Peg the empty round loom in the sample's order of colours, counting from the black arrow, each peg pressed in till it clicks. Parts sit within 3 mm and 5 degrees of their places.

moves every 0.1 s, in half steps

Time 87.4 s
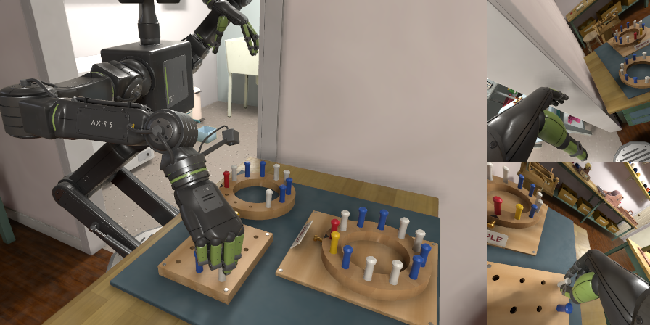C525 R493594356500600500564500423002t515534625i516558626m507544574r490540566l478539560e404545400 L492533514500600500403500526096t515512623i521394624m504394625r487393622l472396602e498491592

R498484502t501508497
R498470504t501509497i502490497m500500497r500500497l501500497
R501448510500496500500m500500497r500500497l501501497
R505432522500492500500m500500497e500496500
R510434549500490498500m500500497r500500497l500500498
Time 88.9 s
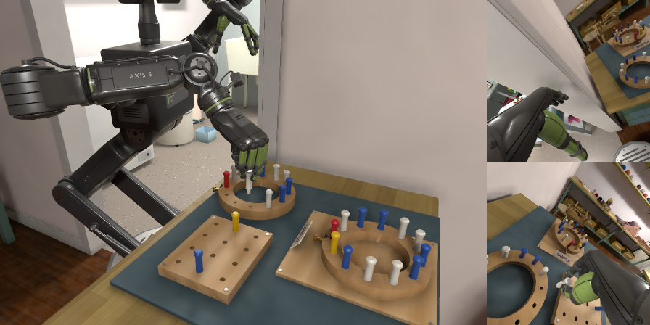C525 R504580407502600498584497446001t515535624i517557626m507545563r490542557l478541551e408536401 L492533514500600500403500526096t515512623i521394624m504394625r487393622l472396602e498491592

R506560532502492500500
R501546512
R498522504500498498500
hold
R498502502
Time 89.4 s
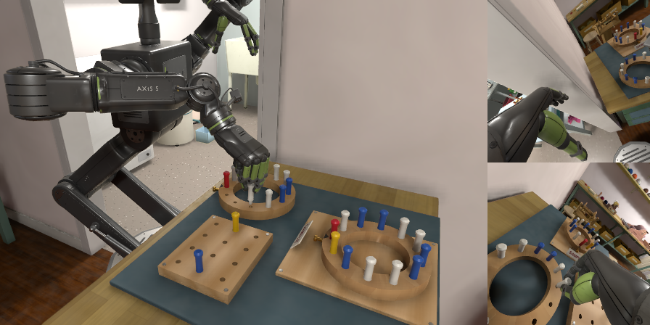C525 R505589411502600498586497450001t515535624i517557626m507545563r490542556l478541551e409537401 L492533514500600500403500526096t515512623i521394624m504394625r487393622l472396602e498491592

hold
hold
R498502500
R498506500500500498500
R500508500
R500510502
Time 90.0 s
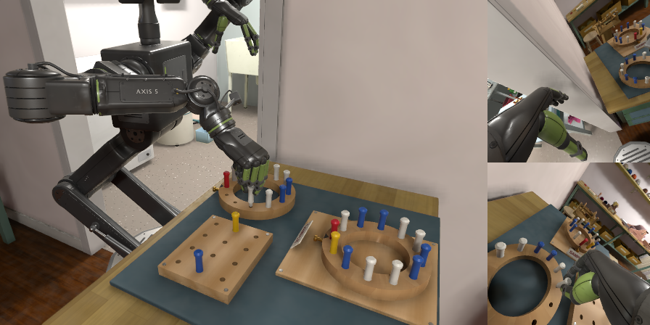C525 R505591410503600498586496450001t515535624i517557626m507545563r490542556l478541551e408538400 L492533514500600500403500526096t515512623i521394624m504394625r487393622l472396602e498491592

R498508502
R498506502
R498506502
R498506502498500500500
R498504502
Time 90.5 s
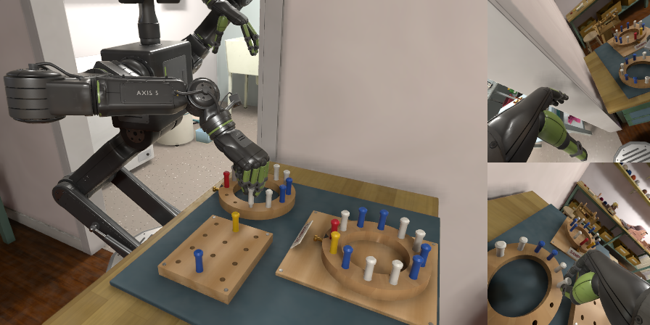C525 R505592410504600498586496450001t515535624i517557626m507545563r490542556l478541551e409538400 L492533514500600500403500526096t515512623i521394624m504394625r487393622l472396602e498491592

hold
R498506502t502511497i501488496r500501500
R496516502t503518494i503481492m500500501l500500501
R494528501t503523491i504476489
R492536501t503523491
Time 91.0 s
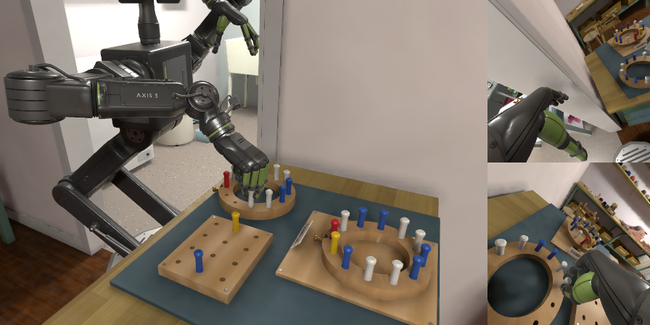C525 R505593410504600497586495450000t515536624i518556626m507545564r490543556l478541552e408539400 L492533514500600500403500526096t515512623i521394624m504394625r487393622l472396602e498491592

R490538501m500500499l500500499
R490536501t503522491
R492530499
R496516500e500510498
R498506502e504502500
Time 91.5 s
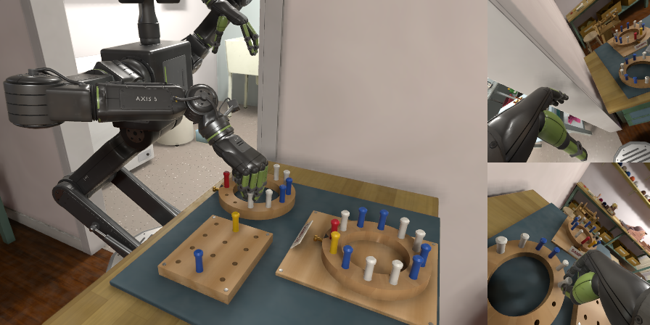C525 R505594410505600497587495450000t514536623i517556626m507545563r490543556l478541551e408541400 L492533514500600500403500526096t515512623i521394624m504394625r487393622l472396602e498491591

R498506502
R498506502
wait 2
R498504504t502517494i502482492
R500502504t501506498i501494498
R500500504t500499500i501501500
